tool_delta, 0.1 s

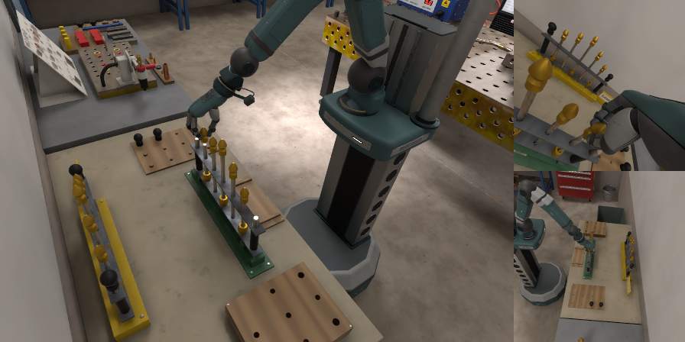R -124 590 771, -5 100 0, -95 -4 -32, 11, tips 15 32 124, 24 58 125, 6 58 125. Base. Camera 837, 4 69 72, 100 -5 0

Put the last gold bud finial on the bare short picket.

R499501509500501501489t500506498i499497499m500496498
